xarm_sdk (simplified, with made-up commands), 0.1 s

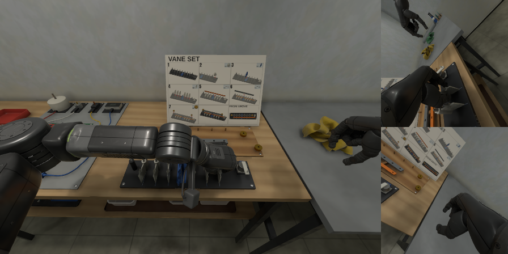R 400 -383 972, 0 -1 -100, 100 -1 0, 21, tips 15 21 124, 15 72 125, 6 43 74, -10 40 66, -21 39 59. L 412 -93 864, 26 -9 -96, -10 99 -12, 6, tips 15 -32 124, 16 -61 126, 6 -44 70, -10 -40 62, -22 -39 57. Base. Head 0 32. Camera 169 -2 1265, 74 0 -67, 0 -100 0
right.set_servo_cartesian([399.9, -382.7, 972.3, 180.0, 0.3, 89.3])
right.set_gripper_position(190)
right.move_thumb(15.1, 21.2, 124.5)
right.move_index(14.9, 72.1, 125.4)
right.move_middle(6.2, 43.2, 73.6)
right.move_ring(-10.1, 40.2, 66.1)
right.move_little(-21.2, 39.3, 59.3)
left.set_servo_cartesian([411.9, -92.7, 863.9, -172.7, 14.3, -172.5])
left.set_gripper_position(49)
left.move_thumb(14.6, -32.1, 124.3)
left.move_index(15.8, -61.1, 125.9)
left.move_middle(6.2, -44.1, 70.3)
left.move_ring(-9.8, -40.0, 61.7)
left.move_little(-21.8, -39.4, 56.6)
base.move(0.0, 0.0, 0.0)
head.move(0.0, 32.1)

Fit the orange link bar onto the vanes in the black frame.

right.set_servo_cartesian([399.7, -382.7, 972.4, 180.0, 0.3, 89.3])
right.set_gripper_position(188)
right.move_thumb(15.3, 20.8, 124.5)
right.move_index(14.8, 71.7, 125.4)
right.move_middle(6.1, 43.3, 73.9)
right.move_ring(-10.2, 40.2, 66.3)
right.move_little(-21.0, 38.8, 59.3)
left.set_servo_cartesian([377.2, -92.1, 863.9, -172.7, 14.3, -172.5])
left.set_gripper_position(51)
left.move_thumb(14.6, -32.2, 124.3)
left.move_index(15.6, -61.0, 125.9)
left.move_middle(6.2, -44.6, 71.6)
left.move_ring(-9.8, -40.2, 65.5)
left.move_little(-21.5, -39.6, 59.0)
base.move(-0.2, 0.2, 0.0)
